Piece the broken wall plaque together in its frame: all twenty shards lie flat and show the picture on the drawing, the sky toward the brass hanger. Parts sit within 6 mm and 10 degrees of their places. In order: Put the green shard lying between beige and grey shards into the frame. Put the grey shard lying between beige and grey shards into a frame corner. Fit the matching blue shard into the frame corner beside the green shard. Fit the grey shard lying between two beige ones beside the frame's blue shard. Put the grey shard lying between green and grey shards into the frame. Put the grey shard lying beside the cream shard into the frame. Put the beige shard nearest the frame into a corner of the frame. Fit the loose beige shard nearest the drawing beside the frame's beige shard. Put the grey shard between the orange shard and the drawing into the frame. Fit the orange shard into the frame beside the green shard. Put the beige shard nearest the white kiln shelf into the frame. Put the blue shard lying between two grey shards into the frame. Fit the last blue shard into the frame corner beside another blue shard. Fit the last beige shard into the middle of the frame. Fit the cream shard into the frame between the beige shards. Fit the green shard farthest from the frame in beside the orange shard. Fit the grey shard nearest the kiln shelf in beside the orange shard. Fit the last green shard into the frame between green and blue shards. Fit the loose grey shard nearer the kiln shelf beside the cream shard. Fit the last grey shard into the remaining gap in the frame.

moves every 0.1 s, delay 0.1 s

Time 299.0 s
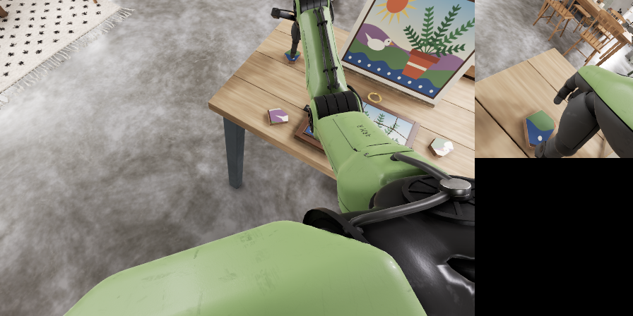C563 R549630420501600501529498596045t515506625i515587625m506544574r490540566e551596323 E483564

R501515497t500503500i500495500
R500513498500499500500t500504500
R500509500i500495500
R500506500t500503500i500495500
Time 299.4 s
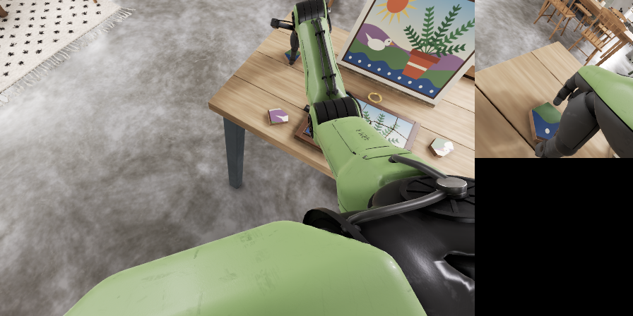C563 R549636418501600501529499596041t515508625i516584625m506544574r490540566e551598321 E483564

Rt500503500i499500500
Rt500503500
Rt500502500i500496500
Rt500506500i501491500m500500498r500501498
Rt500510499i501487499m500500497r500500497
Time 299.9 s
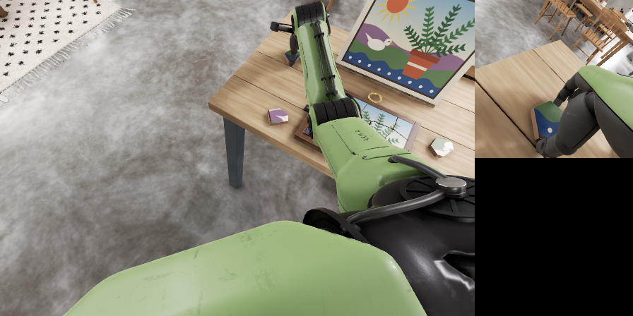C563 R549638418501600501528499596037t515511625i515581625m506544573r490540565e551598321 E483564

Rt501511499m500500497
Rt501513499i501488499m500500497r500500497
Rm500500497r500500497
Rm500500497
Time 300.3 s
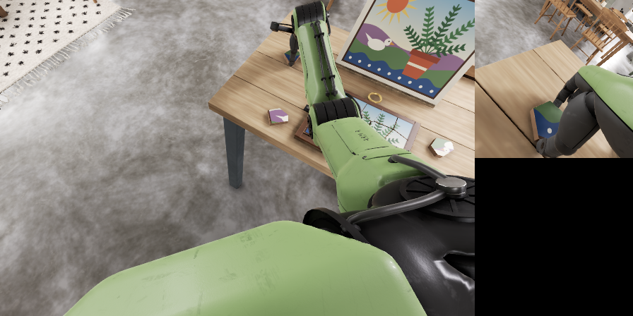C563 R549638418501600501528499596036t515511625i515580625m506544569r490540561e551598321 E483564

Rm500500497r500500497
R500500500500500500500
Rm500500497r500501497
hold
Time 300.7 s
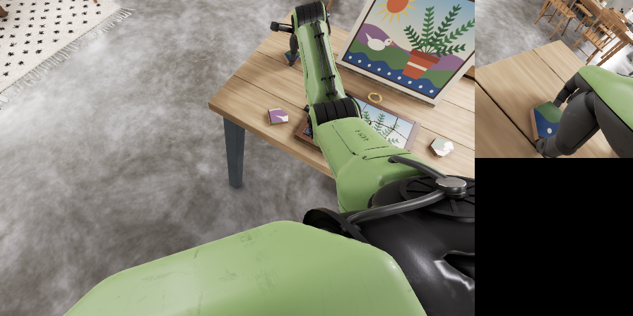C563 R549638418501600501528499596036t515511625i515580626m506544567r490540559e551598321 E483564

Rm500500497
Rm500501498r500501499
R500496500
R500490500
R501487496500501500500r500501499
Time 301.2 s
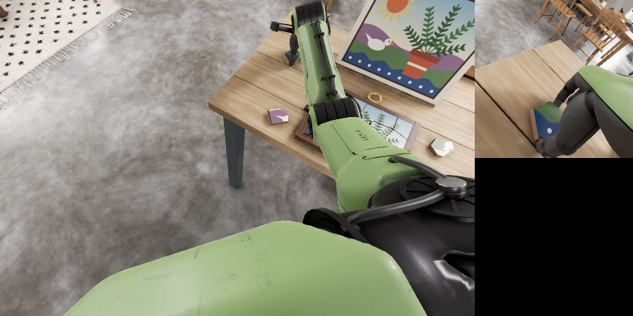C563 R549637418501600501529499596036t515511625i515580626m506545563r490542557e551598321 E483564

R503489488500503500500
R506491478501506501500
R509491468502508501500
R511491458502510501500
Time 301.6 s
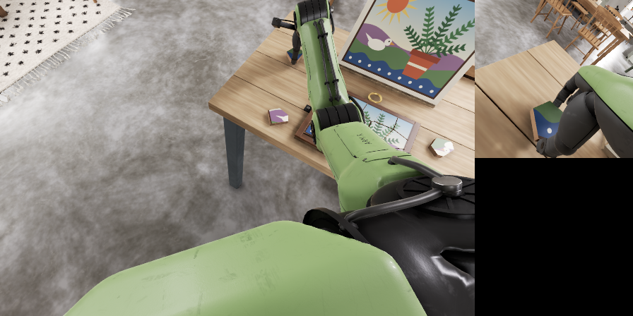C563 R551633414501600502533498594036t515511625i515580626m506545563r490543556e554601318 E483564

R512490449503511500500
R512490442503511500500
R512492437503510499500
R511494434503509499500
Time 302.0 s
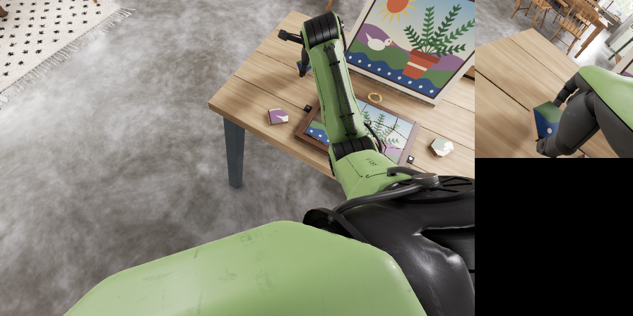C563 R556629394501600507546494588036t515511625i515580626m506545563r490543556e565611303 E483564

R509497433502508499500
R507499434501507499500
R506501436499506499500
R506502441498506498500
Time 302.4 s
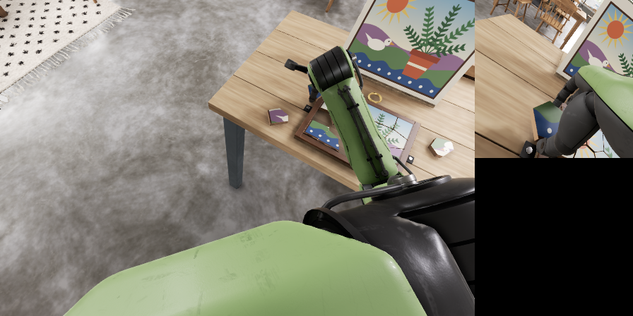C563 R560627367504599511556489582036t515511625i515580626m506545563r490543556e580615285 E483564

R505503449497505499500
R504503461497503499500
R502503473498502499500
R501502484
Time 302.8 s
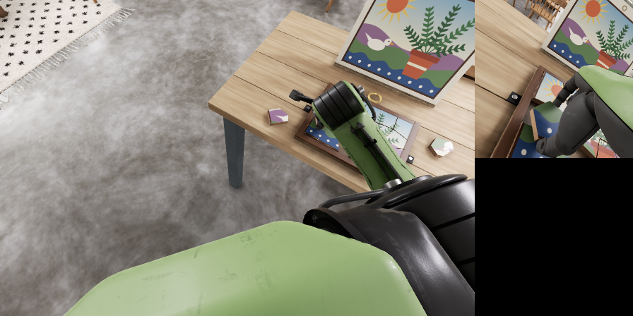C563 R562628344506599508561489578036t515511625i515580626m506545563r490543556e592612270 E483564

R500501493499501500500
hold
hold
R500500501499500500500
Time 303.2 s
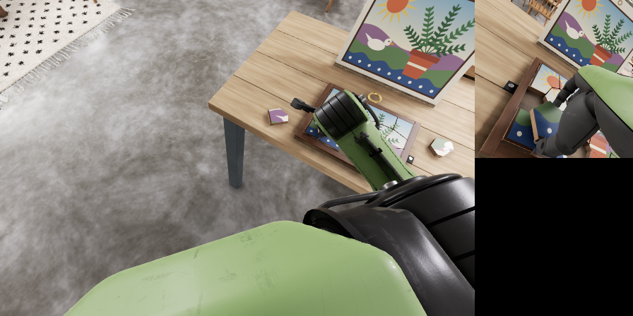C563 R563628341506599508562490578036t515511625i515580626m506545563r490543556e593612269 E483564

hold
B498500495
B491500481
B483501466
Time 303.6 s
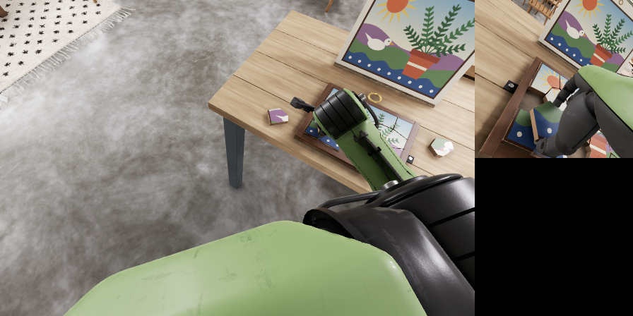C564 R563628341507600507562490578036t515511625i515580626m506545563r490543556e592612269 E483564

R501499497 B480501461
B484500470
hold
hold
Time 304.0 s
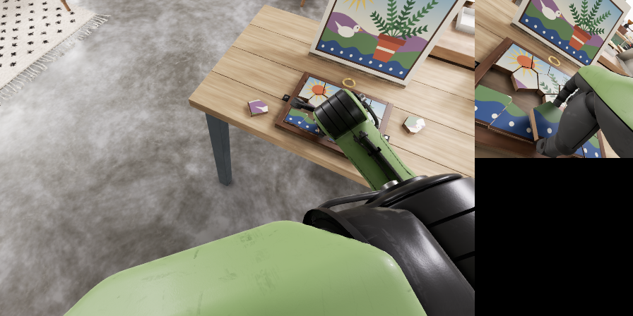C563 R562628341506600507562490578036t515511625i515580626m506545563r490543556e591612271 E483564

hold
R500499500500500500500
hold
hold
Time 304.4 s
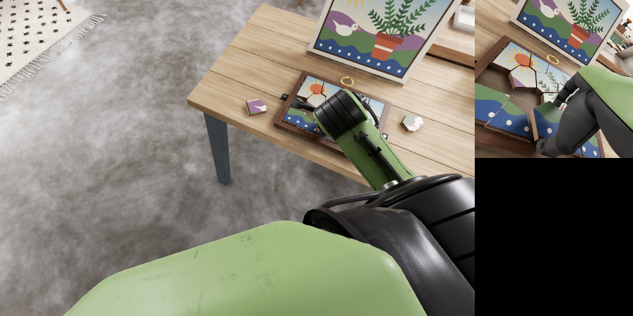C563 R563628341507600507562491578036t515511625i515580626m506545563r490543556e592612269 E483564

hold
hold
hold
R501503501
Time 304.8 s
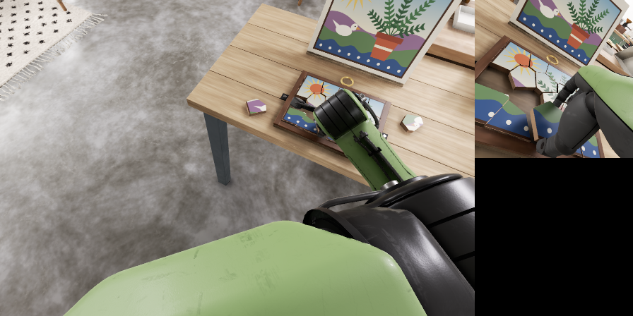C563 R563628341507600507562490578036t515511625i515580626m506545563r490543556e592612269 E483564

R503506503
R502507503
R501505501
R500504500
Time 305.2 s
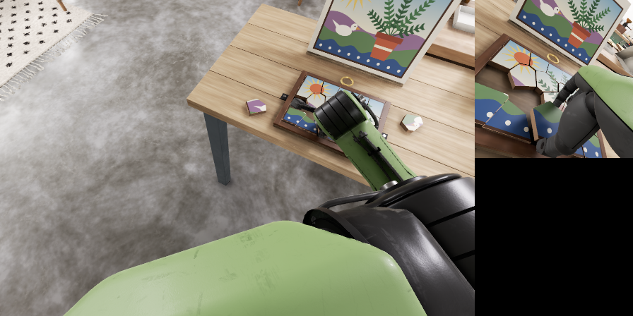C563 R563630342507600507562491578036t515511625i515580626m506545563r490543556e593612269 E483564

R500503500500500501500
R500503500
R500503500
R500502500
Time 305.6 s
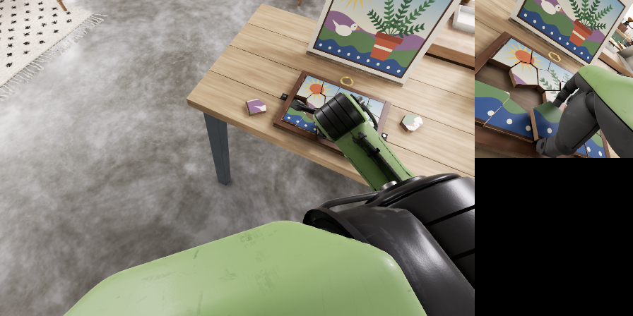C563 R563632342506600507562491578036t515511625i515580626m506545563r490543556e593612268 E483564

hold
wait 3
R500500499
R500501498
hold
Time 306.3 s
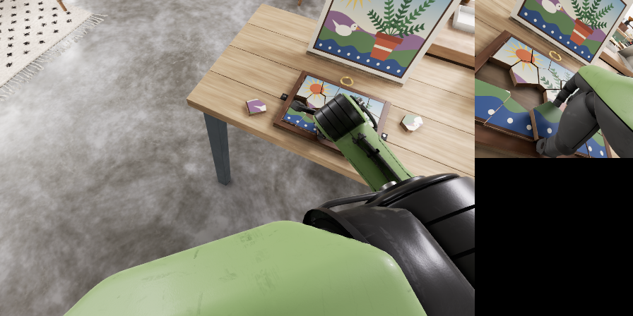C563 R563632342506600507562491578036t515511625i515580626m506545563r490543556e593612267 E483564

R501501499t501509499i500491499
Rt500503500i500497500
Rt500499500i500501500
Rt500497500i501502500
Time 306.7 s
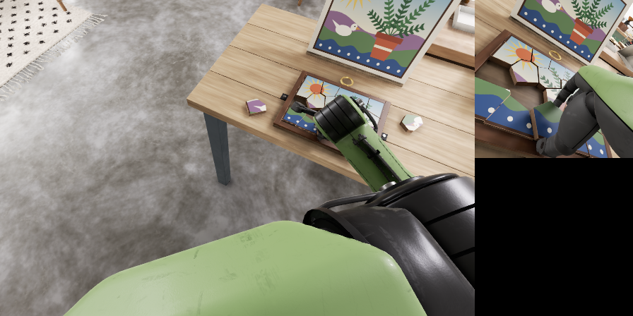C563 R564633342506600507562491578036t516512624i514581626m506545563r490543556e593612267 E483564

Rt500495500i501502500
Ri500501500
R501500500i500501500
Rt500495500
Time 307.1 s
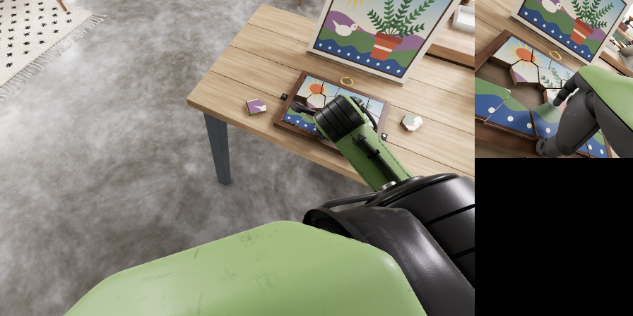C563 R563633342505600507562491578038t515511624i515584626m506545563r490543556e593612267 E483564

Rt500495500
Rt500495500
hold
R501501500
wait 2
R501497500
R501494500501500499500
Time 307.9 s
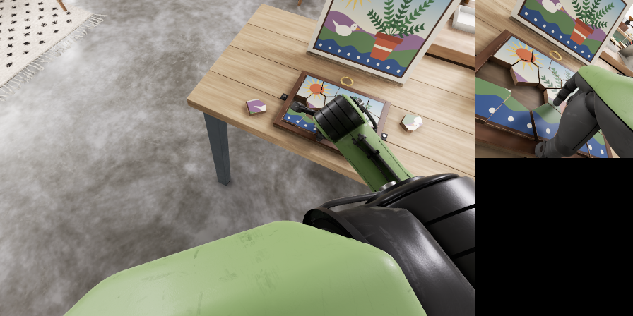C563 R563632342505600507562491578043t515506624i515584626m506545563r490543556e593612267 E483564

R502494504502500499500t500501500i500501500m500499502r500499502
R504496510503500499500t500503500m500499506r500499505
R506498519504501500500m500498507r500497506
R508499525505503501500m500499507r500498506
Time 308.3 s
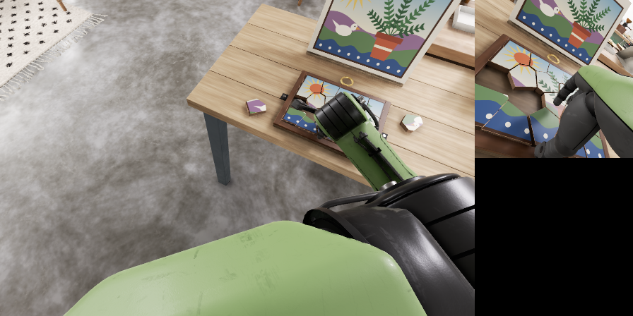C563 R564631343506599509562489578044t515506624i515585626m506544565r490542558e594611269 E483564

R509499529505504501500t500501500m500500505r500499505
R509498528504504501500t500501500m500501504r500500504
R507499522504503501500
R505500514503502501500
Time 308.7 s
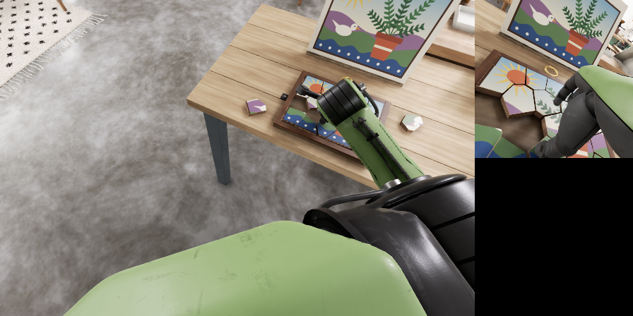C563 R567630355505599515566485574042t515508624i515585626m506543573r490540565e593610274 E483564

R503502506
R502505502500501501500
R501507500499501501500
R500507499499501501500
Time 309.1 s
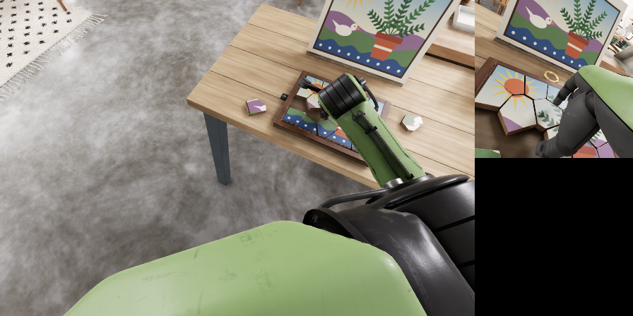C563 R569631359504598517568485572042t515508624i515585626m506544574r490540566e592610275 E483564

R500504498499501500500
R501502497499500499500
R501500497
R501500497499500499500
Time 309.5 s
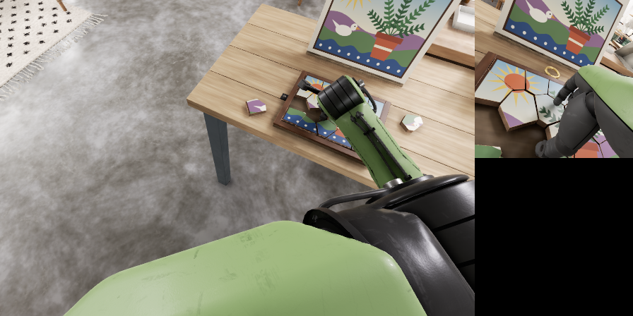C563 R569633358504599515568486572042t515508624i515585626m506544574r490540566e592611275 E483564

hold
hold
hold
R499493501
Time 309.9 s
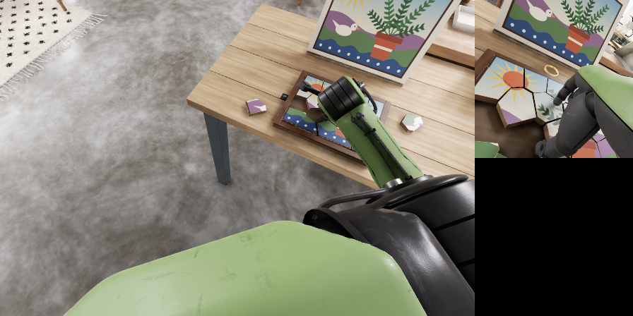C563 R570633357505599514568486572041t516508624i515585626m506544574r490540566e592610274 E483564

R499488505501501500500
R499487518502504502500
R499491531502508505500t500497500i500503500
R497496540500510508500
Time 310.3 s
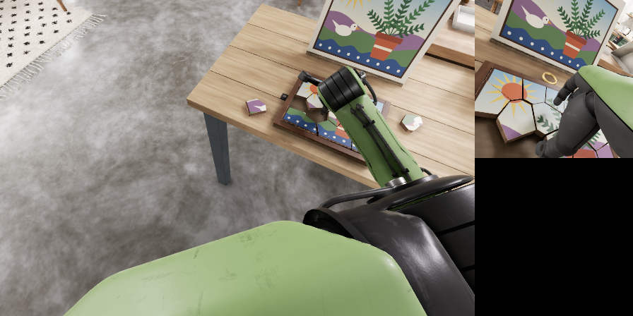C563 R569629362504599516571486569041t515508624i515585626m506544574r490540566e590611278 E483564

R497500541499510509500i500502500
R497502533498508507500
R499503521499506505500
R500502509
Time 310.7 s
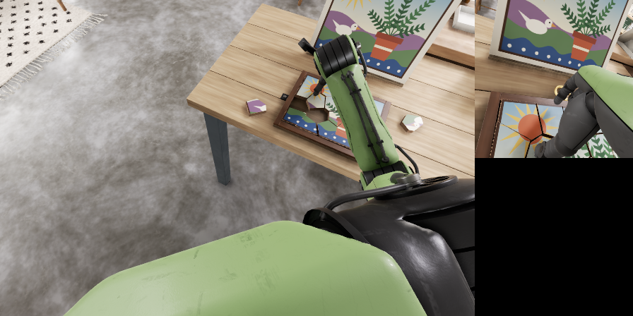C563 R567629377494599514581497559045t515506624i515588626m506544574r490540566e579612292 E483564

R500500502500501501500
R500499500500500500500
hold
B500500499
B502500492
